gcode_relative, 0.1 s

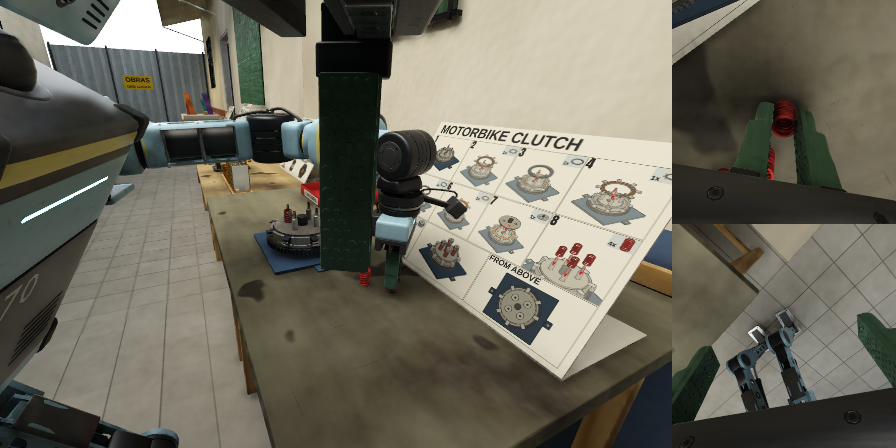R 398 -338 253, 0 0 -100, -35 -94 0, 110. L 588 38 26, -1 0 -100, -54 -84 0, 18. Base. Camera 389 -398 307, 21 91 -36, 98 -22 1

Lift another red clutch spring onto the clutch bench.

T2 G91 G1 X0.0 Y0.0 Z0.0 A0.0 B0.0 C0.0 S31.3
